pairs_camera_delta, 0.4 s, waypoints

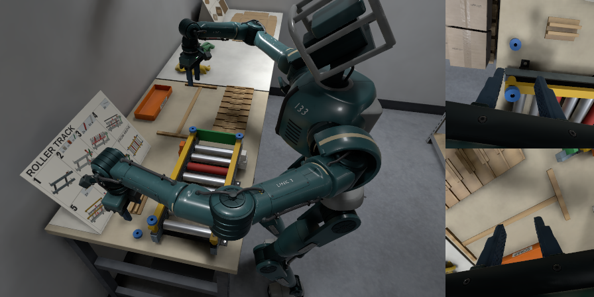R -119 -281 1160, 1 71 70, -46 62 -63, 42. L -256 170 798, 1 64 76, 28 -74 62, 45. Base. Camera 843, 0 -71 -70

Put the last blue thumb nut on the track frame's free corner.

R: position x=+0 y=+0 z=+0 | L: position x=-16 y=+31 z=+37 rotation rx=-4.4 ry=+24.7 rz=+26.3 | base forward=+0 left=+0 turn_left=+0.0
